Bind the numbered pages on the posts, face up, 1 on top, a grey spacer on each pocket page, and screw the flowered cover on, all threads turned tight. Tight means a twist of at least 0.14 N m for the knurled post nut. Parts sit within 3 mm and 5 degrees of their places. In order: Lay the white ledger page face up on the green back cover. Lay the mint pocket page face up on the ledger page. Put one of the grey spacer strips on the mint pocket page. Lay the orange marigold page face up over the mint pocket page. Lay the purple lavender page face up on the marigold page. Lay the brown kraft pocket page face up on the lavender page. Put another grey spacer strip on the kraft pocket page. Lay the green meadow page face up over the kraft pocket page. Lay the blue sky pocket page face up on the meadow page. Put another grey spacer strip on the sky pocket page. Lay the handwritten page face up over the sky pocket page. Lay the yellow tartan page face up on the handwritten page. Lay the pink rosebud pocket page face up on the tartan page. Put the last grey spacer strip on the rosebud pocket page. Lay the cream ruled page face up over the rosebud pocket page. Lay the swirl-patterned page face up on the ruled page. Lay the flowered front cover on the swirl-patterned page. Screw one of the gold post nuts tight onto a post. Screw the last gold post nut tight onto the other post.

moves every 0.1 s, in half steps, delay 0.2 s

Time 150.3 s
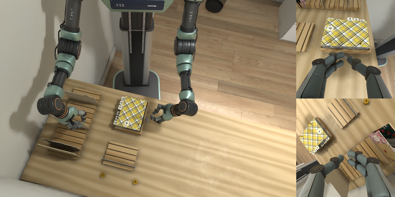C565 R433758338528596505426525437008t500487645i512512647m488512646e421715414 L523783358440579515523500597007t500512645i512489647m488488647e557723428

R470494476494478510500
R484496488497488506500
R496496498
hold
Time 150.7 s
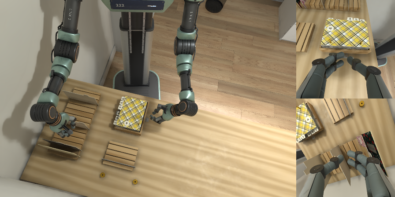C565 R423757328516599504443513419008t500487645i512512647m488512646e420709405 L523783358440579515523500597007t500512645i512489647m488488647e557723428

hold
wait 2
R502502503 L501502502
R502516503e501516497 L501516502e500516496
R501532502e501534497 L501532502e500534496
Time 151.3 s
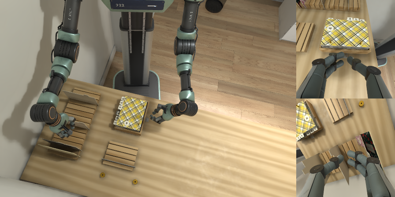C565 R423757328515599504443512418008t500487645i512512647m488512646e421708405 L523783358440579515523500597007t500512645i512489647m488488647e557723428

R501546502e501544497 L501546502e500544496
R500546500e501542497 L501548502e500542496
R501542502e501540497 L501542502e500540496
R500532504e499540498 L500532504e499542498
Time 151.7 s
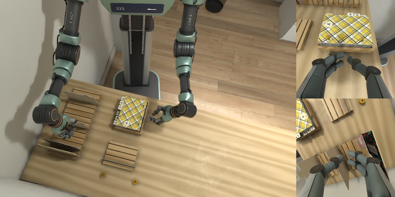C565 R423763328516599504443512419008t500487645i512512647m488512646e421715405 L523790358440579515523500597007t500512645i512489647m488488647e557729428

R500514504e499524498 L500514504e499526498
hold
hold
L501500502
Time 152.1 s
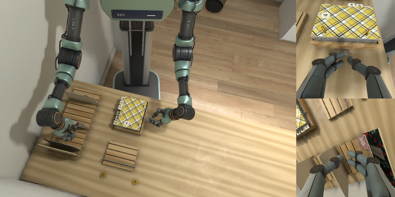C565 R423771328516599504443512418008t500487645i512512647m488512646e421722405 L523797358440579515523500597007t500512645i512489647m488488647e557738429

hold
R500498500 L501498502
R495488496498496501500 L501488502
R485476490496490505500 L501478502
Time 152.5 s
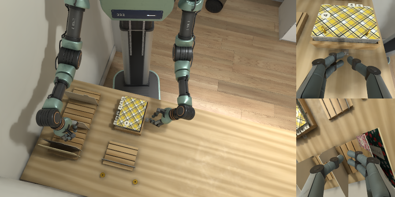C565 R423770328515599504443512419008t500487645i512512647m488512646e421722405 L523797358440579515523500597007t500512645i512489647m488488647e557737428

R471460478493480508500 L501466502
R459450469492470514500 L501456502
R451464459491466517500 L501458502
R447490457491464517500 L501468502
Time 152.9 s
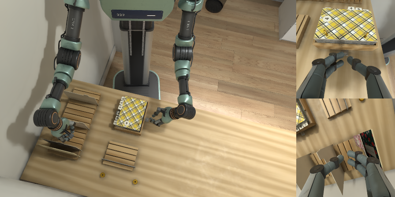C565 R419766325512599503449508414008t500487645i512512647m488512646e420720402 L523792358440579514523500597007t500512645i512489647m488488647e557737429

R455506466492468514500 L501482502500502500500
R471508478493478508500
R484504488496488505500
R495500499
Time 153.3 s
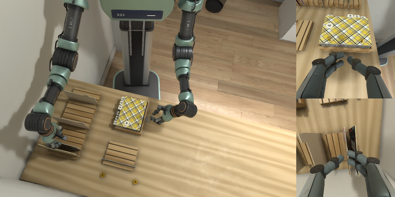C565 R409763316501600498472499404008t500487645i512512647m488512646e419713396 L523786358440579515524500597007t500512645i512489647m488488647e557738429

hold
hold
hold
hold
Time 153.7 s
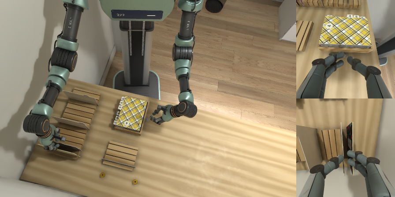C565 R406764315500600497477497403008t500487645i512512647m488512646e419712395 L523786358440579515524500597007t500512645i512489647m488488647e557737429

R500510504
R501522509
R500534512
R500538512498500501500
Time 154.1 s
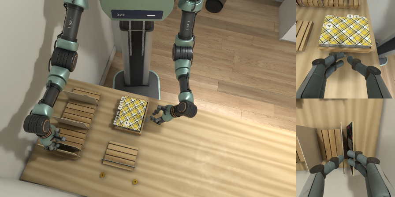C565 R406765315500600497477497403008t500487645i512512647m488512646e419712396 L523786358440579515524500597007t500512645i512489647m488488647e557737429

R500534512t500504499i500497499m500498499
R502522511t500503500i500497500m500497500
R503508505t500504500i500496500m500496500
Rt500504501i500496501m500497501
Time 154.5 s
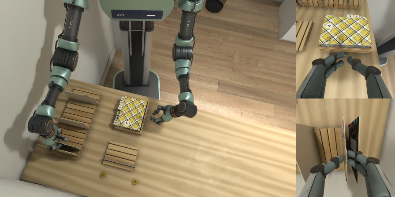C565 R406772317499600496477496403007t500488645i512511646m488511646e419715398 L523786358440579515524500597007t500512645i512489647m488488647e557737429

Rt500500501i500499500m500501500
Rt500508496i500493497m500494497
Rt500517490i500486493m500487493
R501496502t500523486i500482490m500482491
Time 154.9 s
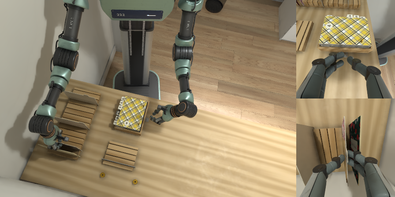C565 R406774317499600496477496403002t500490646i512509647m488510647e419715398 L523786358440579515524500597007t500512645i512489647m488488647e557737429

R501480502t500521487
R504460500499500498500t500521488i500482491
R524444493497500488500
R549438485497500474500
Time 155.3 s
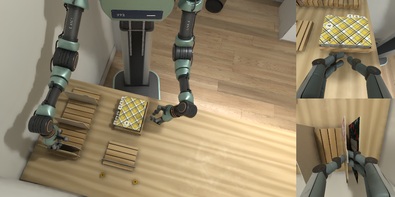C565 R406772317499600496477496403000t500493644i512508646m488508645e419715398 L523786358440579515524500597007t500512645i512489647m488488647e557737429

R573444478495500459500
R590456476494502450500
R598462473494502446500
R600464472494502446500
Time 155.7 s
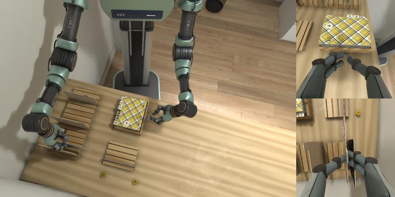C565 R419760313521598493476499403000t500493644i512508646m488508646e418712396 L523786358440579515524500597007t500512645i512489647m488488647e557737429

R600466481497506444500
R596474495501510446500
R587486519510518450500
R574500545522526457500
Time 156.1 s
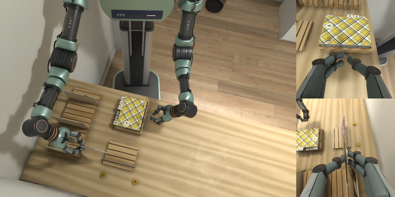C565 R440753308557582490474507404000t500493644i512508646m488508646e419708393 L523786358440579515524500597007t500512645i512489647m488488647e557737429

R557514566532530468500
R543520579538532473500
R535524584540534477500
R534528587544534479500
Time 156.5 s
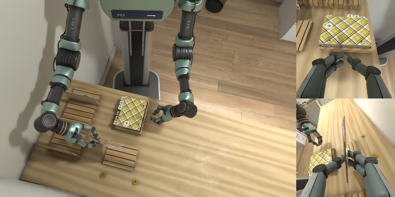C565 R455754317575565490461532414000t500493644i512508646m488508645e420719401 L523786358440579515524500597007t500512645i512489647m488488647e557738429

R533528585544532479500
R532528583542532480500
R531530586542534480500
R531530586542534480500
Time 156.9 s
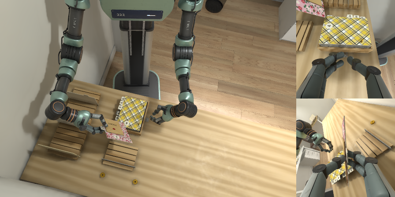C565 R462760335582557489449562440000t500493644i512508646m488508645e419731419 L523786358440579515524500597007t500512645i512489647m488488647e557737429

R532534588544534479500
R533536585543532478500
R534540582541532479500
R530540575537528483500
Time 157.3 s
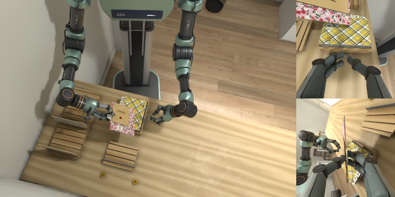C565 R469767353586549484449582476000t500493644i512508646m488508645e418739439 L523786358440579515524500597007t500512645i512489647m488488647e557737429

R524532562530522487500
R516522544520516491500
R508510521510508494500
hold
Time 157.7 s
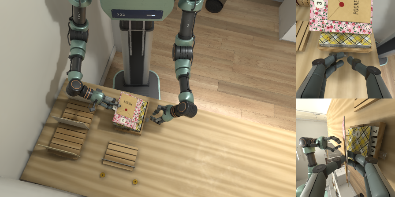C565 R474774367587544479457590506000t500493644i512508646m488508646e420741457 L523786358440579515524500597007t500512645i512489647m488488647e557737429

hold
hold
R512500500
R520502498502498499500
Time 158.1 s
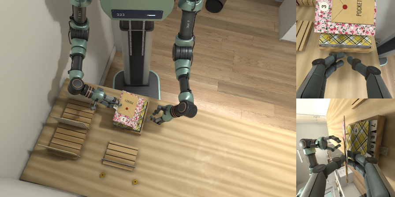C565 R475775369588543479459590510000t500493644i512508646m488508646e421741460 L523786358440579515524500597007t500512645i512489647m488488647e557737429

R521506497
R520510498
R513512499
R504512500
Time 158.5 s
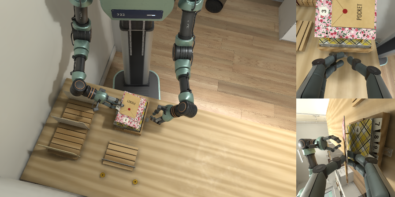C565 R478777368588542480459591511000t500493644i512508646m488508646e424742459 L523786358440579515524500597007t500512645i512489647m488488647e557737429

R498514501500500504500
R498516504502500508500
R498514504503500510500
R499512503502500508500
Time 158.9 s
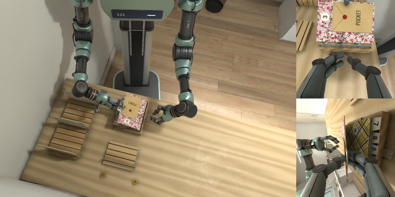C565 R479780368587544480457590511000t500493644i512508646m488508646e426742458 L523786358440579515524500597007t500512645i512489647m488488647e557737429

R498506501501500506500
hold
hold
hold
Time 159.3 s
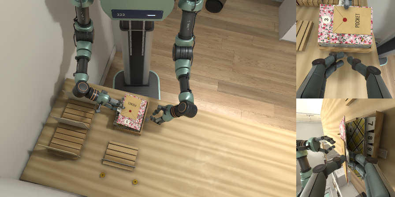C565 R479782368585549481453587512000t500493644i512508646m488509646e428742458 L523786358440579515524500597007t500512645i512489647m488488647e557737429

R499506503500500504500 L513498495498494497500
R498512504502502511500 L530498487498490492500
R498518504504502514500 L552500479499484487500
R498522504503500517500i500481490m500482492 L572500470499476482500t500501500i500499500
R497520502503500517500 L586502464498472480500
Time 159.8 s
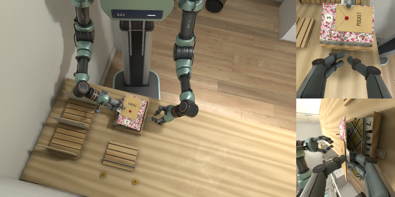C565 R479784368583552481450586513000t500493644i512508646m488509646e428743458 L526786356442580512521500598007t500512645i512489647m488488647e558737429

R497516502503500512500t500515493i500485493m500485494 L591502461497472479500
R498508501502500508500t500505498i500494498m500495498 L593502460497470479500
Rt500499500i500500499m500501499 L590500459499470478500m500499500
R499504503t500498500i500501499m500502499 L590502459499470478500
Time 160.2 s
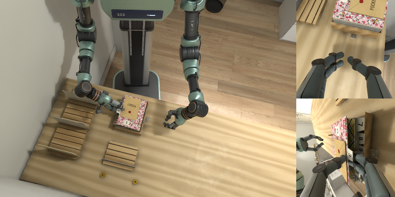C565 R478788368578560481442580515000t500493644i512509647m488509647e431743458 L543787349452588502502499600008t500513645i512488647m488488647e567736427

R498504504i500501499m500502499 L588502461499470478500
R490502506502500508500 L591502461498470476500
R482500508503500517500m500503500 L588502461496470477500t500501500
R476498510505500525500 L588502461496470477500
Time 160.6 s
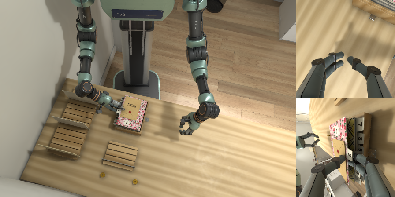C565 R478788368577562482440579515003t500490644i512511647m488509646e431743458 L563788340467594492480501598008t500513645i512488647m488488647e574733424

R471492510506500527500 L590500459499470478500
R471474510505500525500m500500499 L583502464497472479500
R473456513503498521500m500499500 L577502465497474479500
R482444536497486518500t500499500i500501500 L559500475498480485500
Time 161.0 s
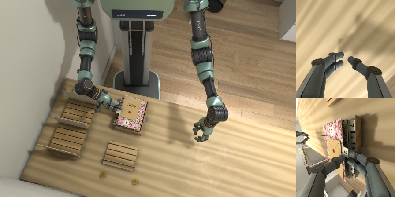C565 R473788369566573484429568518005t500490644i512512647m488512646e432743458 L583789331485598486460507591009t500514645i512488647m488488647e579729418

R489446564493472516500t500498501m500500501 L539496484498488489500
R497466590489460518500t500497501 L518498494499494494500
R500486604487454521500 L504498500
R499496607487452521500
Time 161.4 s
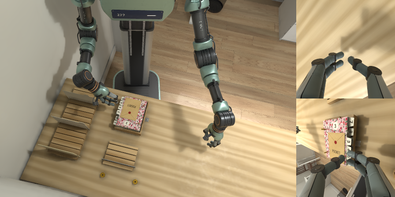C565 R469780375557581487420558512005t500490644i512512647m488511646e432743462 L596790325498599484448513585009t500514645i512488647m488488647e581724413

R501498601489454520500
R501500578490464515500
R500500551494474510500
R497500527497486506500
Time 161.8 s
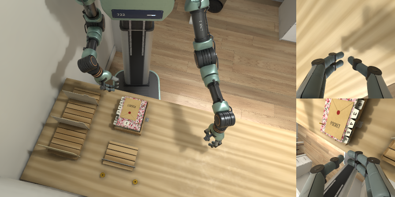C565 R468777399545589497413543475007t500488645i512513647m488512647e442740478 L597790325500599483447514584009t500514645i512488647m488488647e581724412

hold
hold
hold
hold
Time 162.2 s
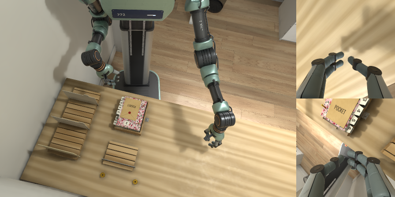C565 R468777405541591499415538464007t500488645i512513647m488512647e449737484 L597790325500599483447514584009t500514645i512488647m488488647e581724412

hold
hold
L498496504
hold
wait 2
